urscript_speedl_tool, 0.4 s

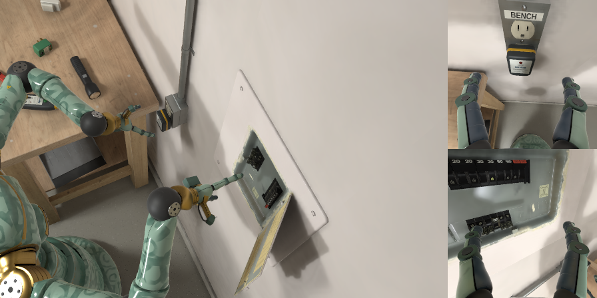R 135 1020 354, 77 50 40, -44 87 -23, 83, tips 0 -50 96, 0 49 97. L -63 1286 637, 73 56 38, 46 0 -89, 83, tips 0 50 96, 0 -49 97. Camera 2383, 12 91 40, 99 -13 0

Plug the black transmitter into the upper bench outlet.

speedl(in_tool([0.000, 0.000, 0.001, 0.00, 0.00, 0.00]), a=5) # right
rq_move(0) # right
set_thumb([0.000, 0.000, 0.000]) # right
set_index([0.000, 0.000, 0.000]) # right
speedl(in_tool([0.008, -0.005, 0.124, -0.02, 0.02, 0.01]), a=5) # left
rq_move(66) # left
set_thumb([0.000, -0.034, 0.001]) # left
set_index([0.000, 0.036, 0.001]) # left
